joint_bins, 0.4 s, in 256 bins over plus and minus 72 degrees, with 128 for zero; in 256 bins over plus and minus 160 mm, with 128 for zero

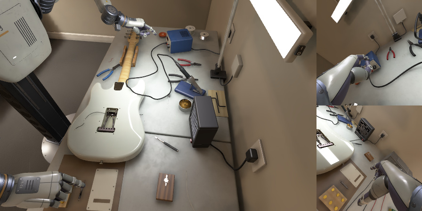R joints 67 85 -69 111 91 -52 -6, 498 -377 187, 0 1 -100, 87 50 0, 70, tips 15 -10 124, 15 105 124, 6 44 77, -10 41 70, -21 39 57. L joints 46 98 -77 135 5 -63 105, 430 464 138, 32 20 -93, -79 -48 -37, 0, tips 33 -78 94, 29 -110 121, 5 -40 64, -10 -37 59, -22 -37 54. Torso joints 640. Base. Camera 791 -405 716, -19 58 -79, 95 31 0

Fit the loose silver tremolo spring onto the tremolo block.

127 127 129 124 138 126 110 134 128 142 128 128 117 129 128 128 127 128 128 128 128 128 129 128 128 128 128 128 128 128 0 128 128 128 128 128 128 128 128 128 128 128 128 128 128 128 128 128 128 128
